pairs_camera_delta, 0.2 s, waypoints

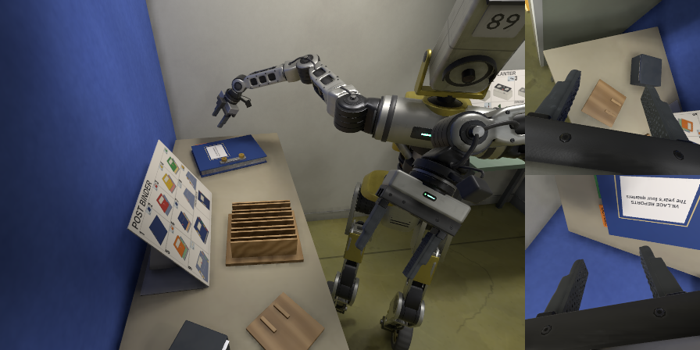R -201 -250 1288, -55 58 61, 40 82 -41, 60. L 189 123 438, -48 87 9, -86 -49 16, 70. Base. Camera 1540, -2 -81 -59

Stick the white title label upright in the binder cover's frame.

done
